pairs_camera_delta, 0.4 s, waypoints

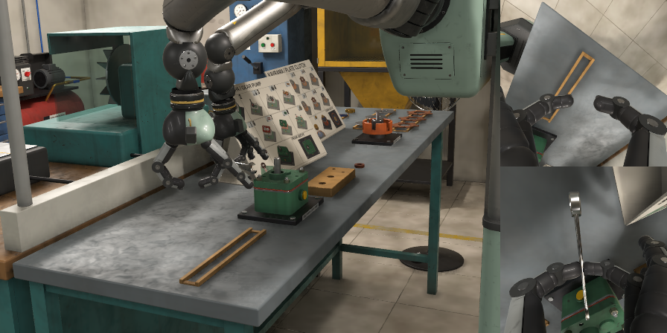R -41 -3 1703, 15 93 35, 76 -33 56, 0, tips 0 -11 129, 23 77 145, 0 6 130, -23 87 141. L -106 39 1187, 3 97 25, -100 4 -5, 24, tips 0 22 129, 23 -102 129, 0 -20 130, -23 -101 131. Base. Camera 511, -4 -97 -25

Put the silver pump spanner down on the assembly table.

R: position x=-46 y=+33 z=-10 rotation rx=-1.8 ry=-21.3 rz=-3.4 thumb thumb_x=+0 thumb_y=+4 thumb_z=-2 index index_x=+0 index_y=+0 index_z=+0 middle middle_x=+0 middle_y=-7 middle_z=-4 ring ring_x=+0 ring_y=+0 ring_z=+0 | L: position x=+0 y=+0 z=+0 rotation rx=+0.0 ry=-0.1 rz=+0.0 grip=+1 thumb thumb_x=+0 thumb_y=+0 thumb_z=+0 index index_x=+0 index_y=+1 index_z=+1 middle middle_x=+0 middle_y=+0 middle_z=+0 ring ring_x=+0 ring_y=-3 ring_z=-3 | base forward=+0 left=+0 turn_left=+0.0
